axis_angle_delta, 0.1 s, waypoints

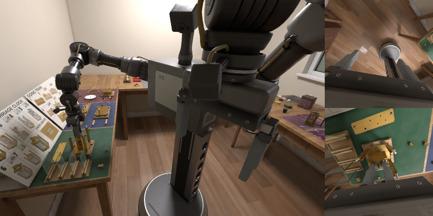R 485 -334 127, 0 0 -100, -49 -87 0, 23. L 425 375 478, 0 0 -100, 0 -100 0, 110. Base. Camera 618 461 647, -61 -64 -46, -74 67 5

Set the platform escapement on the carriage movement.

right position: -0.1 0.1 -0.7; rotation: -0.62 -0.78 0.01 0.7; gripper: 1.8
left position: 0.1 0.0 0.0
base: 0.0 0.0 0.0
